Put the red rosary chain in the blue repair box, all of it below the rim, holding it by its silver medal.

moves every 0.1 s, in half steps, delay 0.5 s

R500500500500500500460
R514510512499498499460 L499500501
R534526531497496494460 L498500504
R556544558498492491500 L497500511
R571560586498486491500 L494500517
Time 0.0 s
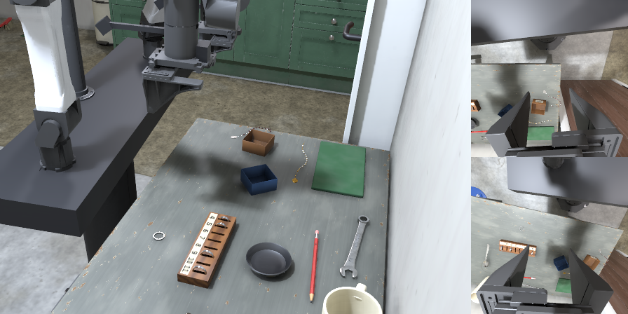C533 R470606452500600501518499598075 L484617525501600499521500598075

R581570605497482494500 L492500527
R586574617497480497500 L489496532
R588574620496480496500 L490488536
R591572623497480494500 L490484539
R595566621499480490500 L491486544
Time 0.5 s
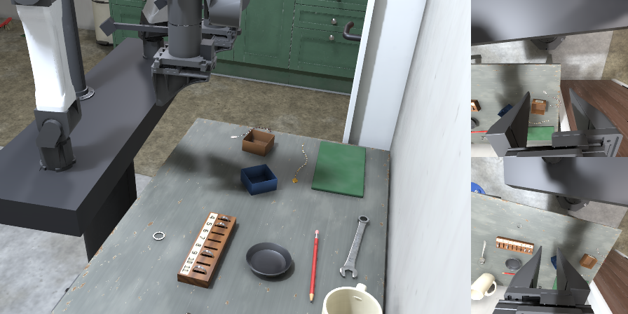C533 R473606454502600500516499599028 L484617525501600499521500598075

R594564623499480487500 L491490546
R591570623500478489500 L492492548
R587576621499476490500 L492494548
R583584620499476490500 L492494548
R579592615499476493500 L492494545
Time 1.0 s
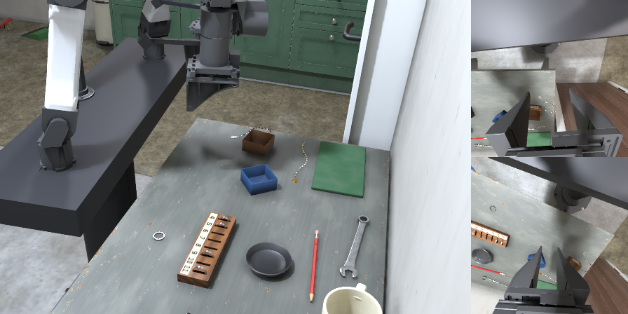C533 R484619474500600501501499600028 L481618530500600502520498598075

R572596605499476493500 L491494544
R564600596497476494500 L493496539
R553596576497476494500 L494496535
R540590555496478496500 L494498532
R527574535497480497500 L496498525
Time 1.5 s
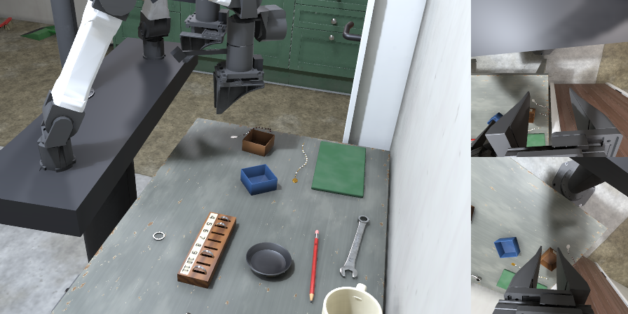C533 R498632497504600501483500598028 L478617540500600502520498598075

R520554519 L499498520
R517536509497490497500 L501498513
hold
hold
hold
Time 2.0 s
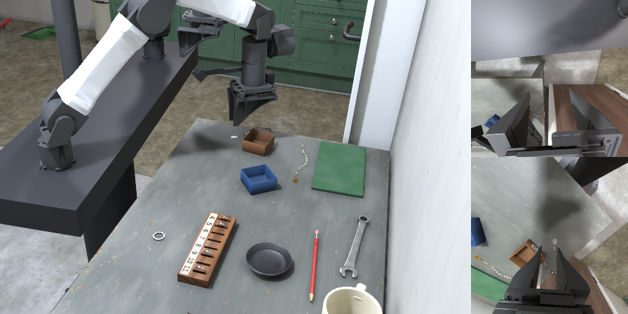C533 R506647511504600501472501596028 L476617546500600502520498598075

R508514506499496499500
R501532510504500502500
R494550514508506506500
R491560514
R484566512507506510500
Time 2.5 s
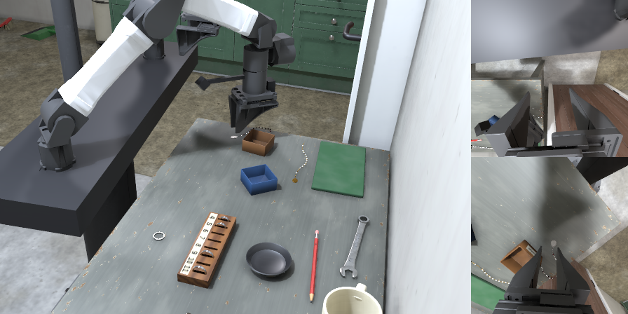C533 R508653513504600500468501595028 L476617548500600501520499598075

R481566506
R484556504502504509496
R487548501
R487540501500504506497
R487540501
R489540500498502504496
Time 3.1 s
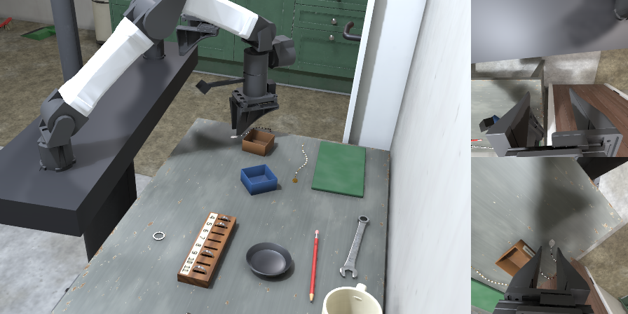C533 R508656514504600503469498595028 L476617548500600501520499598075

hold
R490540498500502506496
hold
R489540497500504506496
hold
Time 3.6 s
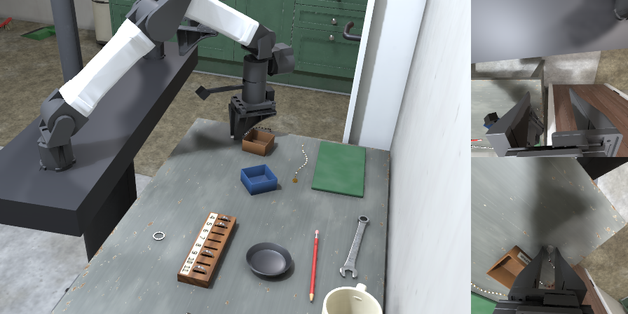C533 R507659515503600504469497595022 L476617548500600501520499598075

R489540500500502506497
hold
R489540500500502506497
hold
hold
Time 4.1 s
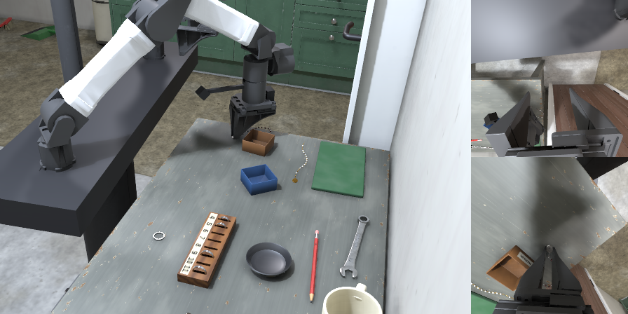C533 R507659515503600504469497595012 L476617548500600501520499598075

R493492501497502500500
R497446503497502494500
R497404503499502490500
R497364503501502486500
R503330506502502479500
R508310509507500472500
R505312509508500471500
R496330501507500475500
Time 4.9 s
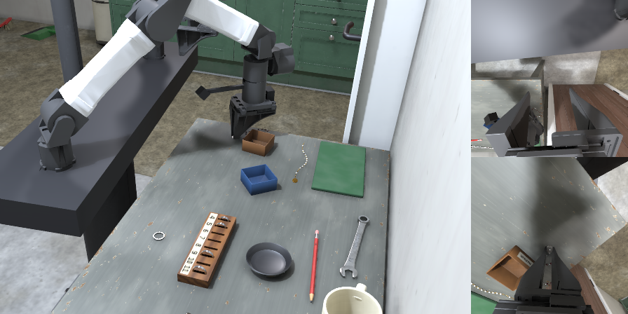C533 R507659515503600504469497595011 L476617548500600501520499598075

R490356495505500479500
R489380494504500480500
R489396494506500480500
R493404493508500479500
R498400489511498479500
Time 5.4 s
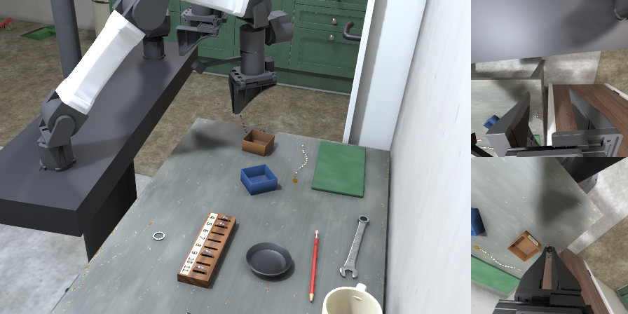C533 R508638515512599506469498595011 L476617548500600501520499598075

R499398482511498479500
R503402468509498481500
R508412452508496482500
R514430433
R519450414
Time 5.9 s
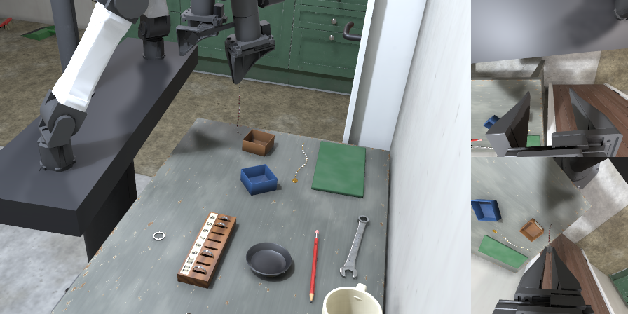C533 R507620514522597509468498595011 L476617548500600501520499598075

R521470399502496493500
R519486390
R516496385
R520498386
R526496389502490496500
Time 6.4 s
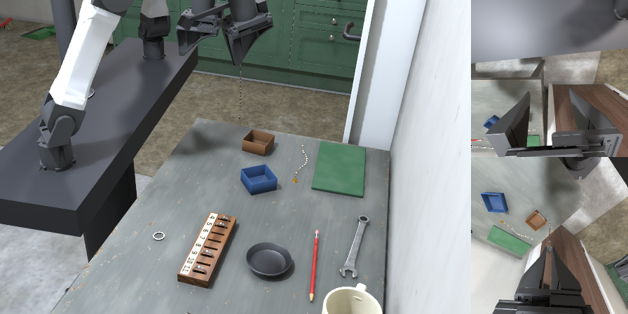C533 R508608510530594514468497595011 L476617548500600501520499598075

R529492392 L503498503
R528492398503490494500
R527494405503490497500
R523494416
R521496432
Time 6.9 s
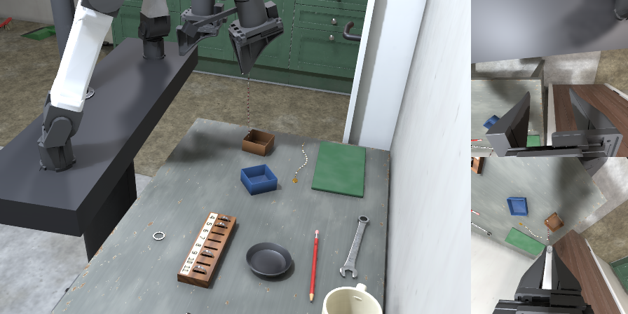C533 R512606491531594512470497595011 L476617548500600501520499598075

R519500450
R513510467503492503500
R506514480
R505512490
hold
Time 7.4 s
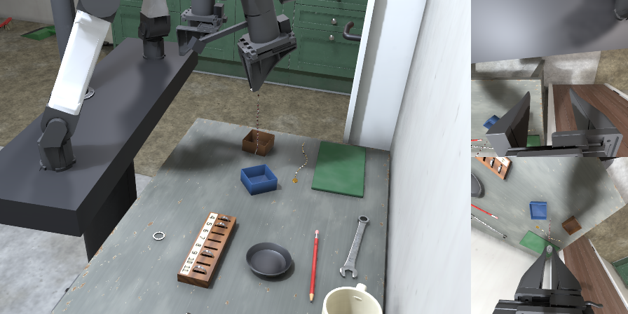C533 R517606472531594512470497595011 L476617548500600501520499598075

hold
hold
R503504497501498501500
hold
hold
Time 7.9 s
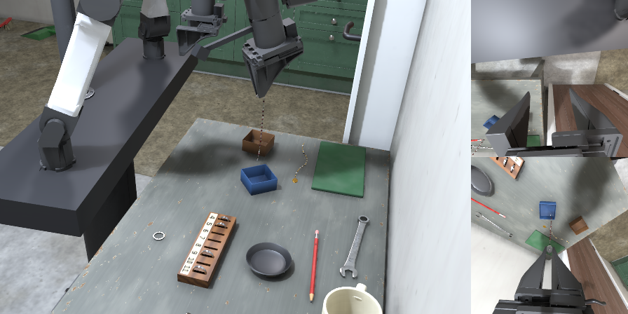C533 R519606465532594513468498595011 L476617548500600501520499598075

hold
hold
hold
hold
hold
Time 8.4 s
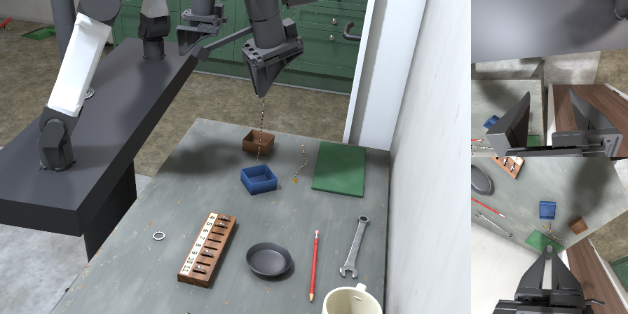C533 R519606465532594514468497595011 L476617548500600501520499598075

hold
hold
hold
hold
hold
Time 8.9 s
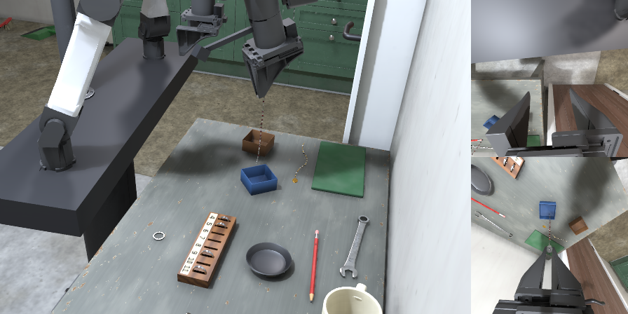C533 R519606465532594514468497595011 L476617548500600501520499598075

hold
hold
hold
hold
hold
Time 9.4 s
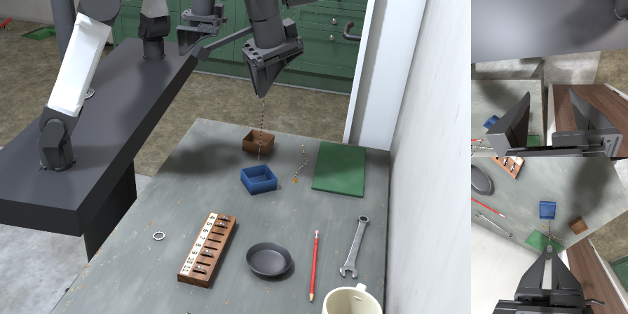C533 R519606465532594514468497595011 L476617548500600501520499598075

R512514495500498494500
R517528492500500489500
R519556488502500487500
R518580484500500489500
R522592483
R530602486499500484500
R534612490499500484500
R536620494
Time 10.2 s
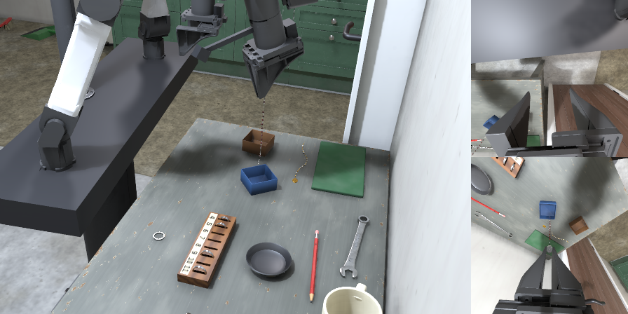C533 R519606465532594514468498595011 L476617548500600501520499598075

R536624497499502487500
R531632498498502491500
R524636500496504496500
R514628501496504498500
R506608500496504498500
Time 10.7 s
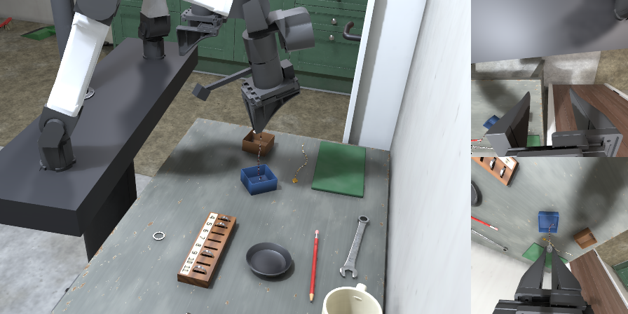C533 R518625463530595513469497595011 L476617548500600501520499598075

R501584499496504498500
R500562500496504498500
R497546503497504500500
R496534501
R494528503
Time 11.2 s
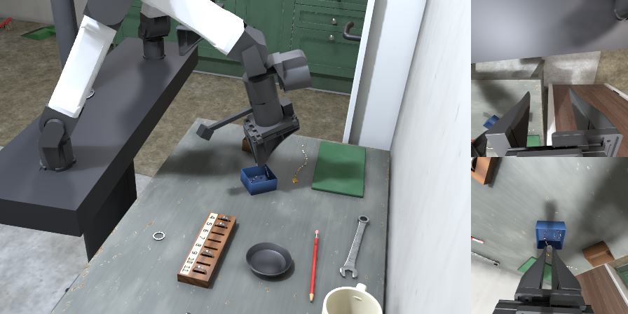C533 R521647463532594512469498595011 L476617548500600501520499598075

hold
hold
R490522504498502504507
hold
hold
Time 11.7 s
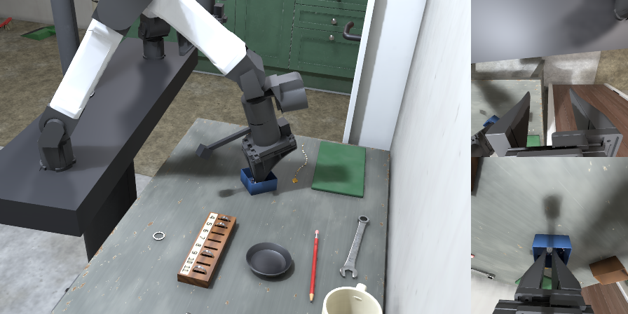C533 R521656463533594511470500595011 L476617548500600501520499598075

hold
R490514504
R492476500500500506500
R493430495501498504500
R492390494503498503500
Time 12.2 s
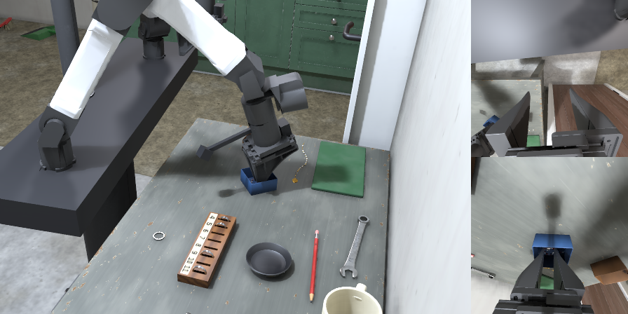C533 R521657463534593511470500595018 L476617548500600501520499598075

R497354494503498497522
R497332497502496490500
R490334495503496489500
R482362495502498493500
R475398493503498497500
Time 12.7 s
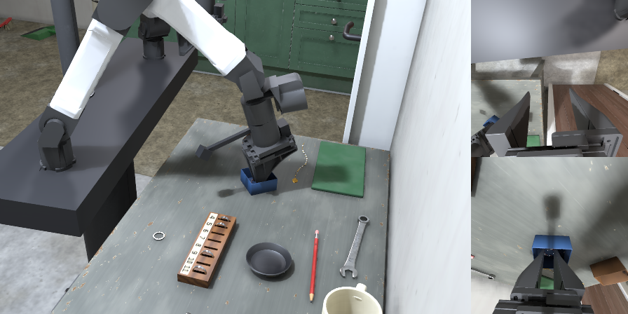C533 R520656463532594510470500595018 L476617548500600501520499598075

R476436492501498501500
hold
hold
hold
hold
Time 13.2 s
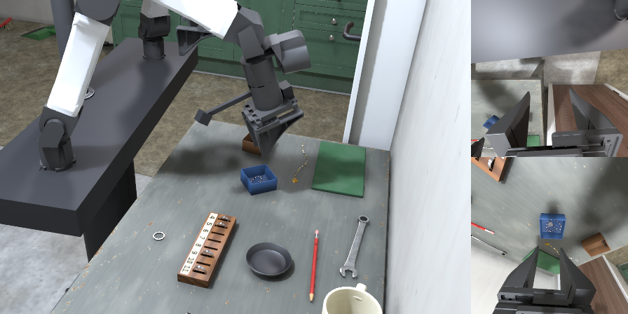C533 R521636462536593511470500595040 L476617548500600501520499598075

hold
hold
hold
hold
hold
